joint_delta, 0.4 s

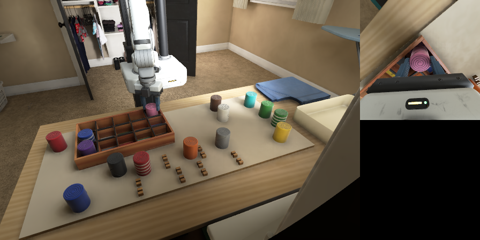R joints 11 22 142 1 16 22, 376 -58 90, 0 1 -100, 56 83 0, 53. Torso joints 483. Base. Camera 1115 -190 559, -76 27 -59, 36 93 -2

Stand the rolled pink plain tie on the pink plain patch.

R500517500501482499490
